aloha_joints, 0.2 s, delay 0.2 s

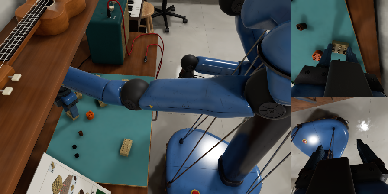R joints 0 -41 138 0 -97 0, 191 -216 637, 0 0 -100, 0 -100 0, 94. L joints -20 58 33 0 -93 75, 683 2 741, -2 1 -100, 83 -56 -3, 41. Torso joints 492. Base. Camera 331 558 1510, 4 -65 -76, -100 -8 1
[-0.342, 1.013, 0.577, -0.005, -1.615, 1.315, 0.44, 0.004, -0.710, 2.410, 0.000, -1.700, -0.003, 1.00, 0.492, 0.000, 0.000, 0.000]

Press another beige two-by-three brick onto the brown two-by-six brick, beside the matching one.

[-0.343, 1.001, 0.632, -0.005, -1.658, 1.320, 0.31, 0.003, -0.710, 2.410, 0.000, -1.700, -0.003, 1.00, 0.491, 0.000, 0.000, 0.000]
